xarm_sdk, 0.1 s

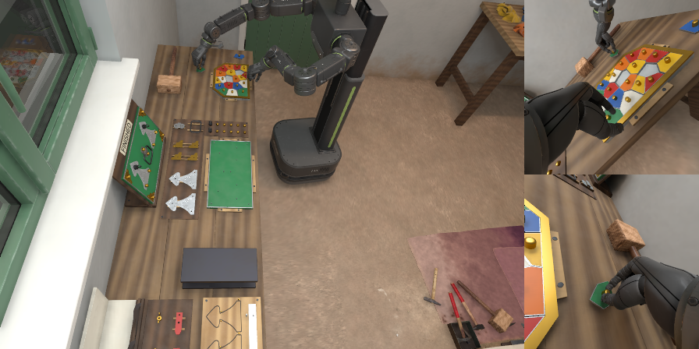R 716 -114 28, 0 0 -100, 85 53 0, 0, tips 13 30 105, 14 49 106, 6 36 59, -8 33 52, -18 33 48. L 461 63 75, -1 0 -100, -95 30 1, 10, tips 12 -23 105, 12 -55 106, 6 -36 62, -9 -34 56, -18 -33 50. Base. Camera 849 1437 1251, -21 -54 -81, -97 21 11
right.set_servo_cartesian([716.2, -114.2, 28.0, -179.9, 0.1, 122.2])
right.set_gripper_position(0)
right.move_thumb(13.1, 30.0, 104.7)
right.move_index(13.9, 48.9, 105.6)
right.move_middle(5.6, 36.2, 59.4)
right.move_ring(-8.4, 33.3, 52.4)
right.move_little(-18.0, 33.3, 48.0)
left.set_servo_cartesian([460.8, 62.7, 75.5, 179.7, -0.1, -107.4])
left.set_gripper_position(105)
left.move_thumb(12.3, -23.1, 104.8)
left.move_index(12.4, -55.1, 105.8)
left.move_middle(5.5, -36.2, 62.2)
left.move_ring(-8.5, -33.7, 55.7)
left.move_little(-18.2, -33.0, 49.9)
base.move(0.0, 0.0, 0.0)

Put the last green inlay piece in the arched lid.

right.set_servo_cartesian([687.4, -108.2, 59.0, -179.9, 0.0, 123.7])
right.set_gripper_position(6)
right.move_thumb(13.9, 40.2, 101.9)
right.move_index(15.2, 40.1, 102.7)
right.move_middle(5.6, 36.3, 57.0)
right.move_ring(-8.4, 33.4, 50.8)
right.move_little(-17.1, 33.3, 46.8)
left.set_servo_cartesian([460.6, 62.9, 75.6, 179.7, 0.0, -107.4])
left.set_gripper_position(103)
left.move_thumb(12.4, -22.7, 104.8)
left.move_index(12.2, -54.9, 105.8)
left.move_middle(5.5, -36.3, 62.4)
left.move_ring(-8.6, -33.5, 55.1)
left.move_little(-18.0, -33.1, 49.9)
